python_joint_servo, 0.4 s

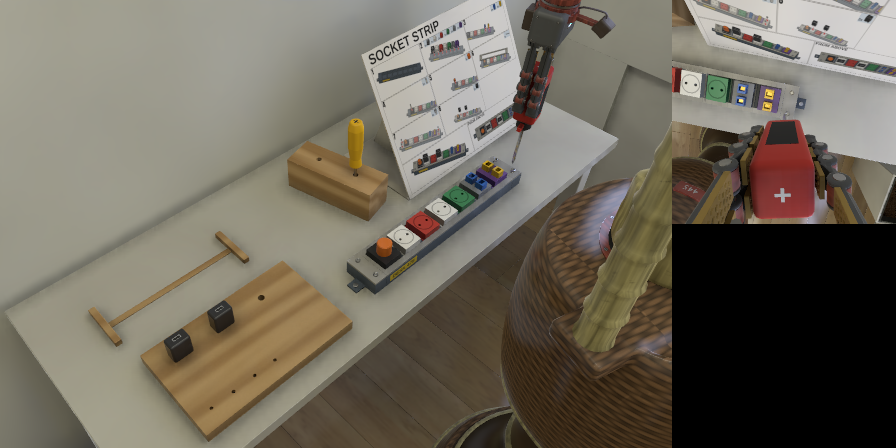R joints 15 -2 39 110 2 33 -47, 437 -102 213, 0 2 -100, 51 -86 -2, 41. Torso joints 260. Base. Camera -268 649 879, 62 -31 -72, -44 -90 0
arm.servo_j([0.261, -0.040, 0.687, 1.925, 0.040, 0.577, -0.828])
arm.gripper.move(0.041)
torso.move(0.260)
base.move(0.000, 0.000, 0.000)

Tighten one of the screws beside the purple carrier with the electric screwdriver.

arm.servo_j([0.265, -0.029, 0.697, 1.919, 0.030, 0.553, -0.825])
arm.gripper.move(0.032)
